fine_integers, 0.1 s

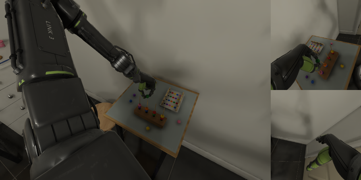R 464 -266 395, 0 0 -100, 100 0 0, 96, tips 15 -12 123, 21 106 124, 4 106 125, -13 107 122, -28 104 102. L 380 358 165, -5 -15 -99, -97 25 1, 5, tips 15 -32 124, 16 -61 125, 6 -44 66, -10 -42 59, -22 -41 53. Base. Head 51 46. Camera 72 64 634, 44 55 -72, 78 -62 0
46410,-26573,39510,-22215,-22201,3,9600,1495,-1203,12307,2111,10564,12424,395,10632,12533,-1254,10668,12163,-2814,10436,10223,38041,35818,16495,18437,-23757,1407,522,1503,-3205,12407,1569,-6065,12476,646,-4389,6646,-1038,-4180,5879,-2164,-4089,5316,0,0,0,8975,7972

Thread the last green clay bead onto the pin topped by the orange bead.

46486,-26575,39451,-22197,-22191,7,9600,1492,-1200,12307,2112,10562,12425,393,10631,12533,-1256,10666,12164,-2815,10434,10224,37923,35463,16279,18451,-23753,1404,0,1528,-3569,12319,1617,-5691,12369,638,-4472,6630,-1016,-4152,5857,-2118,-4089,5308,-10,-1,1,8957,7968
